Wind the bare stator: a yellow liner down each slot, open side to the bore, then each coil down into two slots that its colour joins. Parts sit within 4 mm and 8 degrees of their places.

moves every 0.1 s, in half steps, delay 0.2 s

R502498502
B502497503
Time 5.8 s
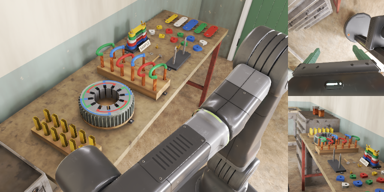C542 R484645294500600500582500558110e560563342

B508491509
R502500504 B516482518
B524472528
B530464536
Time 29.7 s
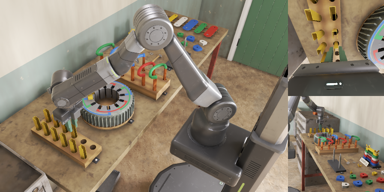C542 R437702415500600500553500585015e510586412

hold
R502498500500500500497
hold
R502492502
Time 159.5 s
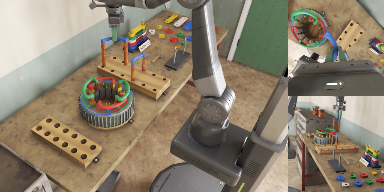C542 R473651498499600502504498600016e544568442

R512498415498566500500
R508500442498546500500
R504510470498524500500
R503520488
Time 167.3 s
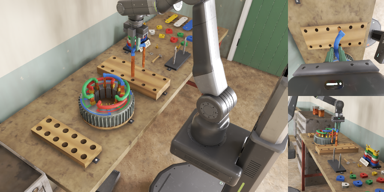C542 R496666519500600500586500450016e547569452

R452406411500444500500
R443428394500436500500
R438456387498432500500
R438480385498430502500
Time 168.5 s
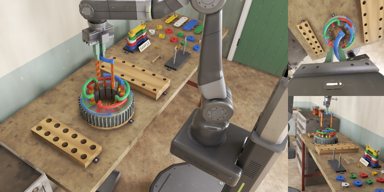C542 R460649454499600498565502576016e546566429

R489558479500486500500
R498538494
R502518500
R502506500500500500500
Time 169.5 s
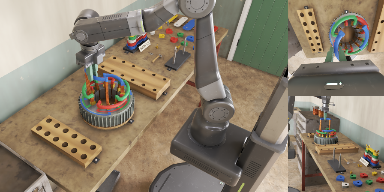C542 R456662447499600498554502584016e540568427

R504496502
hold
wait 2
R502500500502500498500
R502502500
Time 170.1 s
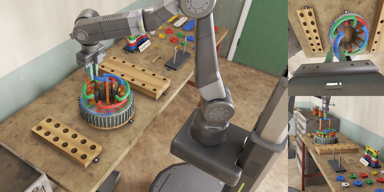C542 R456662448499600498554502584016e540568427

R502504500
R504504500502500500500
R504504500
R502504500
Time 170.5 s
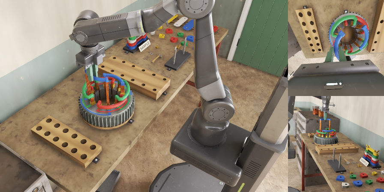C542 R456664448500600499554501584016e539568427

R502504500
R502504500
hold
R504498500
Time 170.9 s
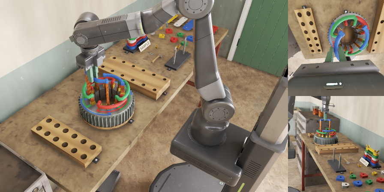C542 R456665448500600499554501584016e538568427

hold
hold
R502512500
R502530500
R502552500
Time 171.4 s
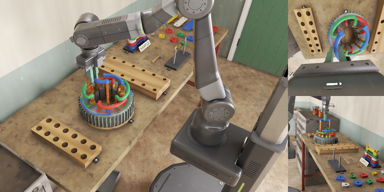C542 R456666448500600499554501584016e538569427

R502566500
R502566500
R502556500
R504538500
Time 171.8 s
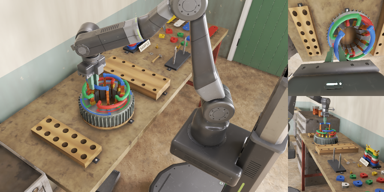C542 R456678448500600499554501584016e532571428

R504520500500500500511
R504506500
hold
hold
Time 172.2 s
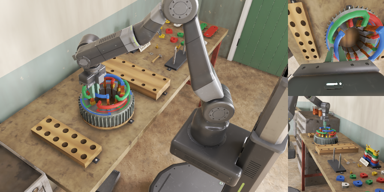C542 R456686448500600499554501584017e528573428

hold
hold
hold
R502486500
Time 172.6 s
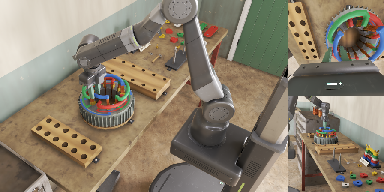C542 R456686448500600499554501584027e528573428

R502470500500500500540
R508444497500500500540
R517422491500500500540
R536408478500500500540
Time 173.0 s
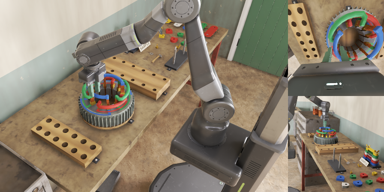C542 R457680447500600499554500584030e532571427

R556410466500500500540
R569428457500500500540
R571450457500500500540
R554474466500500500540
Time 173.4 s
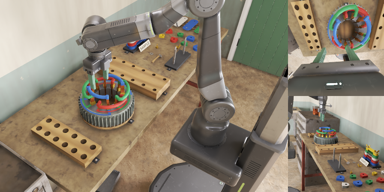C542 R467662441500600500554500584067e550565425

R536490478498500500540
R517498491498500498527
hold
R500500500500500500500
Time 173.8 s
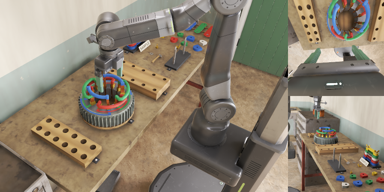C542 R475658435500600499554501584107e559562424

hold
hold
hold
hold
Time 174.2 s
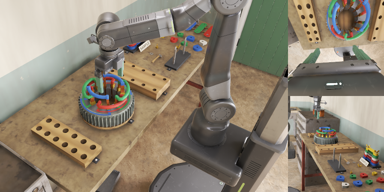C542 R475659435500600499554501584110e559562424

hold
hold
R500500502
hold
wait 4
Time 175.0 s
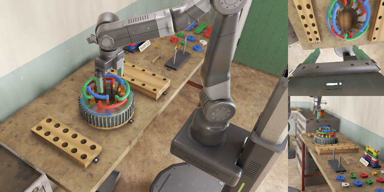C542 R475659436500600499554501584110e559562424

hold
hold
hold
hold
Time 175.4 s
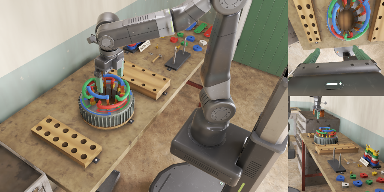C542 R475659436500600499554501584110e559562424

hold
hold
hold
hold
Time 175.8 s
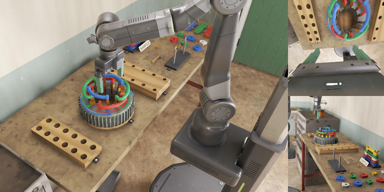C542 R475659436500600499554501584110e559562424

done
